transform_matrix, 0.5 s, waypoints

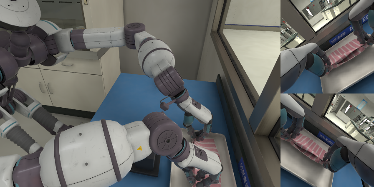R 976 -183 878, 6 1 -100, 98 21 6, 0, tips 23 41 153, 33 61 155, 9 61 155. L 947 6 873, 5 0 -100, -100 -8 -5, 0, tips 24 -53 151, 33 -71 154, 8 -66 153. Base. Camera 913 -521 1411, -29 77 -57, 94 35 0
right matrix: -0.211 0.976 0.059 0.976 0.978 0.210 0.012 -0.183 -0.001 0.060 -0.998 0.878; gripper: 0.000; thumb: 0.023 0.041 0.153; index: 0.033 0.061 0.155; middle: 0.009 0.061 0.155
left matrix: 0.082 -0.995 0.051 0.947 -0.997 -0.082 0.005 0.006 0.000 -0.051 -0.999 0.873; gripper: 0.000; thumb: 0.024 -0.053 0.151; index: 0.033 -0.071 0.154; middle: 0.008 -0.066 0.153
base: 0.000 0.000 0.000

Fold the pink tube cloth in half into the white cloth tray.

right matrix: -0.211 0.978 0.004 0.951 0.978 0.211 0.004 -0.187 0.003 0.005 -1.000 0.854; thumb: 0.023 0.055 0.149; index: 0.032 0.055 0.153; middle: 0.008 0.055 0.152
left matrix: 0.081 -0.997 -0.009 0.921 -0.997 -0.081 0.002 0.001 -0.003 0.009 -1.000 0.849; thumb: 0.023 -0.058 0.149; index: 0.033 -0.069 0.153; middle: 0.008 -0.063 0.152
